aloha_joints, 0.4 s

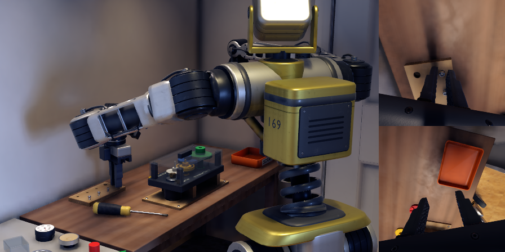R joints 92 22 -89 40 -90 93 -126, 613 -241 187, 0 0 -100, -57 -82 0, 46. L joints 63 35 -70 72 -112 86 134, 529 230 29, 0 0 -100, -99 -17 0, 16. Torso joints 378. Base. Camera -1038 776 600, 87 -44 -24, -45 -89 0
[1.100, 0.604, -1.226, 1.255, -1.953, 1.509, 2.335, 0.14, 1.608, 0.380, -1.556, 0.706, -1.569, 1.615, -2.204, 0.42, 0.378, 0.000, 0.000, 0.000]

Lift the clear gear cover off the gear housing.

[1.136, 0.618, -1.224, 1.319, -1.930, 1.561, 2.275, 0.14, 1.608, 0.380, -1.556, 0.705, -1.569, 1.615, -2.205, 0.42, 0.378, 0.000, 0.000, 0.000]
